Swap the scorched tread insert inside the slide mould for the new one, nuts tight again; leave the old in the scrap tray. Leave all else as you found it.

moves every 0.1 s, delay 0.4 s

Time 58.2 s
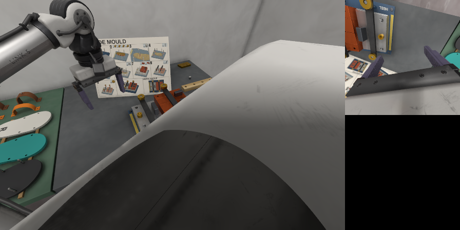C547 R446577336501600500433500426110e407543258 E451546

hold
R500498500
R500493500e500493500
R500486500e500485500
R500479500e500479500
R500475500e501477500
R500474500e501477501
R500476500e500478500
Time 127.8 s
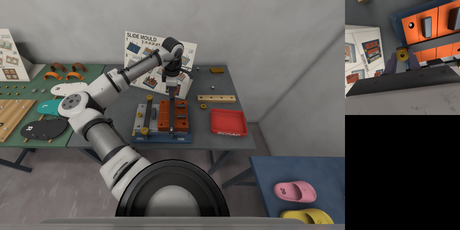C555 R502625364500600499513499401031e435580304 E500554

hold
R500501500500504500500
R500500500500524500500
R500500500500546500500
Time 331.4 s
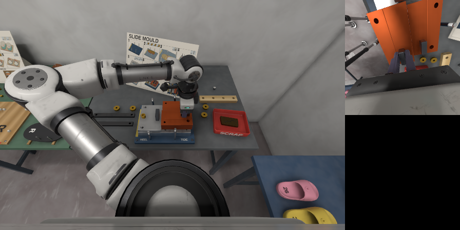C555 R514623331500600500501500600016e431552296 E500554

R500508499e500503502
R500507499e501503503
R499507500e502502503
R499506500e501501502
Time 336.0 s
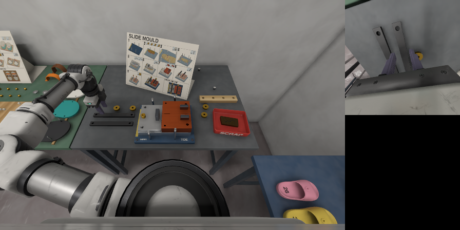C555 R412644355500600500502500600037e413572265 E500554

R500508500
R500516500
R501522500
R500523500e500508503
R500518500e501506503
R500512500
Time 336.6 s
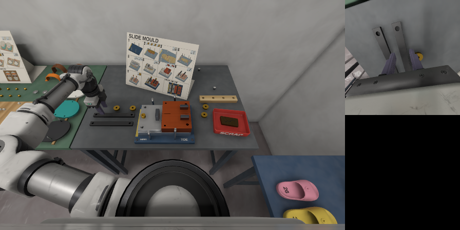C555 R412646355500600500502500600037e413574265 E500554

hold
hold
hold
R500500500500500500463
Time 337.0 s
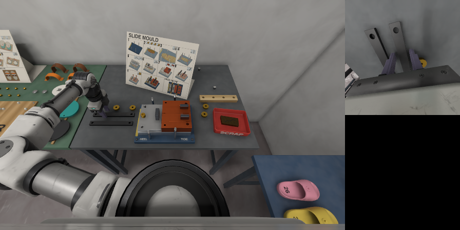C555 R412654355500600500502500600037e413576266 E500554

hold
hold
hold
hold
hold
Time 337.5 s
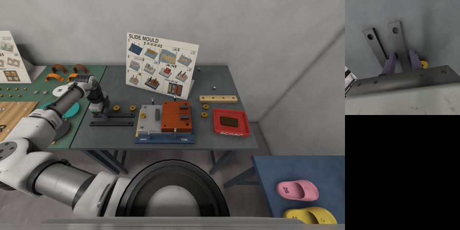C555 R412655355500600500502500600037e413577266 E500554

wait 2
R500489500
R501476500
R505458500500504500500
R512446499500508499500e500471497
R524445499500516499500e501469497
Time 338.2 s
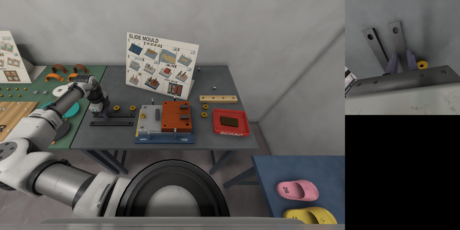C555 R412655355500600500502500600024e413577266 E500554

R536453498500525499500e502474499
R545468497499531499500
R549480496499534499500
R551489497500535499500e502496506
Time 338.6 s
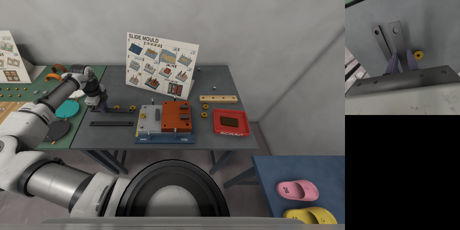C555 R415637355499600500510500600024e413566264 E500554

R551493497500536500500e503495509
R551495497499535500500e503498511
R551495496499535499500e504500514
R551495497499535499500e505500516
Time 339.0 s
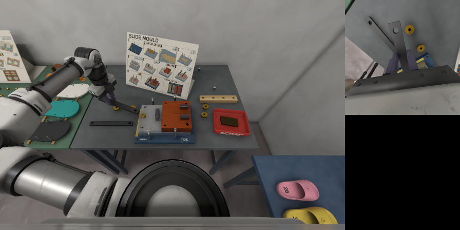C555 R434626353500600500553500585024e413562265 E500554

R549494496499535499500e506500518
R546495497499532499500e507499519
R540496497499527499500
R528501498499520500500
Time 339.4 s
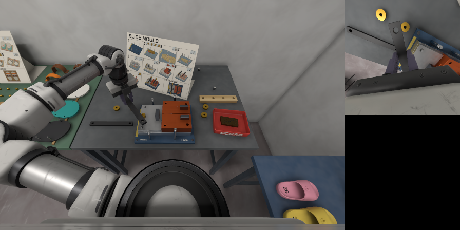C555 R454624351499600500588500548024e415561271 E500554

R518506498500513500500
R508510499
R503510499499501499500
R500506500
